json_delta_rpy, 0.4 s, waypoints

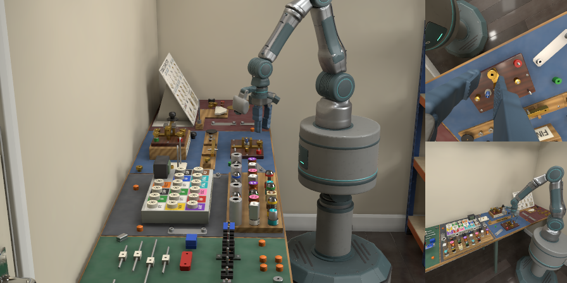R 384 155 859, 0 0 -100, 78 62 1, 31. Base. Camera 842 2542 1626, -11 -94 -32, -99 12 -1

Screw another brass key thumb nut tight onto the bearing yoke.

{"arm": {"position": {"x": -1.6, "y": -100.5, "z": 50.0}, "rotation": {"roll": -0.1, "pitch": 0.2, "yaw": -0.1}}, "base": {"forward": 0.1, "left": -0.2, "turn_left": 0.0}}
